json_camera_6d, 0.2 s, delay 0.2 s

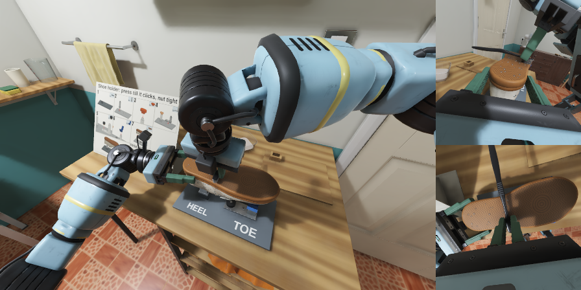R 0 64 373, 8 58 81, 92 26 -28, 12. L -66 63 435, 99 10 -10, -14 65 -75, 76. Base. Camera 466, 0 -77 -64
{"right": {"position": [0.000, 0.064, 0.373], "rotation": [0.374, -0.769, 0.519, 0.924, 0.263, -0.276], "gripper": 0.012}, "left": {"position": [-0.066, 0.063, 0.435], "rotation": [0.012, -0.758, -0.653, -0.138, 0.645, -0.751], "gripper": 0.076}, "base": [0.000, 0.000, 0.000]}

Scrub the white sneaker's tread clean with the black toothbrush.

{"right": {"position": [0.017, 0.043, 0.402], "rotation": [0.376, -0.767, 0.521, 0.924, 0.264, -0.278], "gripper": 0.000}, "left": {"position": [-0.065, 0.063, 0.435], "rotation": [0.011, -0.758, -0.652, -0.139, 0.645, -0.752], "gripper": 0.066}, "base": [0.000, 0.000, 0.000]}
